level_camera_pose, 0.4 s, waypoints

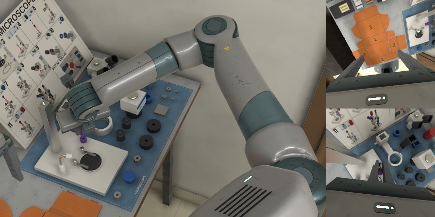R -227 1090 839, -19 91 38, 90 0 44, 14. L -343 877 494, 0 100 0, 55 0 84, 128. Base. Camera 1969, 0 77 64, 100 0 0
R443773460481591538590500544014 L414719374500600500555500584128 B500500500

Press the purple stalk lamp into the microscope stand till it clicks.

R443778460481591538590500544000
